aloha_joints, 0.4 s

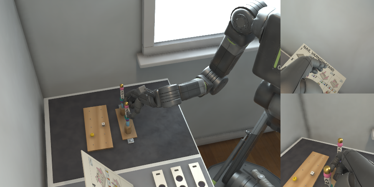R joints 1 13 2 115 -36 -99 116, 393 -434 123, 56 -26 -79, -43 -90 0, 16, tips 17 25 106, 17 69 108, 7 44 74, -10 40 66, -22 39 59. L joints 31 29 -11 105 83 -56 51, 510 106 387, -5 -98 -17, -100 5 1, 96, tips 15 12 123, 21 -106 124, 4 -106 125, -13 -107 122, -28 -104 102. Torso joints 353. Base. Camera 944 234 1088, -48 -51 -71, -73 69 0
[0.550, 0.514, -0.184, 1.828, 1.446, -0.981, 0.890, 1.00, 0.015, 0.012, 0.123, 0.021, -0.106, 0.124, 0.004, -0.106, 0.125, -0.013, -0.107, 0.122, -0.028, -0.104, 0.102, 0.026, 0.228, 0.037, 2.009, -0.631, -1.727, 2.027, 0.16, 0.017, 0.025, 0.106, 0.017, 0.069, 0.108, 0.007, 0.044, 0.074, -0.010, 0.040, 0.066, -0.022, 0.039, 0.059, 0.353, 0.000, 0.000, 0.000]

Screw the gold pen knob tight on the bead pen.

[0.550, 0.514, -0.184, 1.828, 1.446, -0.980, 0.890, 1.00, 0.015, 0.012, 0.123, 0.021, -0.106, 0.124, 0.004, -0.106, 0.125, -0.013, -0.107, 0.122, -0.028, -0.104, 0.102, 0.119, 0.234, 0.069, 2.042, -0.591, -1.875, 1.806, 0.17, 0.017, 0.025, 0.107, 0.017, 0.069, 0.108, 0.007, 0.044, 0.074, -0.010, 0.040, 0.066, -0.021, 0.039, 0.059, 0.354, 0.000, 0.000, 0.000]
